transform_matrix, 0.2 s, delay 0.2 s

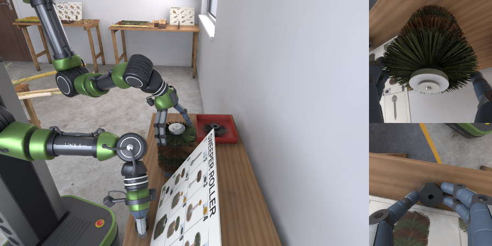R 585 -90 23, 0 0 -100, -55 83 0, 33, tips 0 -25 146, 12 25 147, -12 25 147. L 588 171 178, 37 -13 -92, 33 95 -1, 126, tips 0 75 145, 12 -75 145, -12 -75 146. Base. Camera 802 -397 601, -26 80 -54, 94 33 3
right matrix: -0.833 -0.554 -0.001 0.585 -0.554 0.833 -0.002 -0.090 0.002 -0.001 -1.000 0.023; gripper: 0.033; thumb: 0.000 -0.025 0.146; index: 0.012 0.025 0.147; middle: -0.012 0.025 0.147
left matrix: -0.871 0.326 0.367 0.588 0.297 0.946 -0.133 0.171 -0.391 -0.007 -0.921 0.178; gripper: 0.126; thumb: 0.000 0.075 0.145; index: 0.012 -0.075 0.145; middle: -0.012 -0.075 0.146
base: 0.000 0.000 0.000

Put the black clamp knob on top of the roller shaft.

right matrix: -0.833 -0.554 -0.001 0.586 -0.554 0.833 -0.002 -0.090 0.002 -0.001 -1.000 0.022; gripper: 0.016; thumb: 0.000 -0.013 0.142; index: 0.012 0.015 0.144; middle: -0.012 0.014 0.145
left matrix: -0.871 0.325 0.368 0.588 0.296 0.946 -0.133 0.171 -0.391 -0.007 -0.920 0.169; gripper: 0.118; thumb: 0.000 0.071 0.146; index: 0.012 -0.072 0.146; middle: -0.012 -0.071 0.147
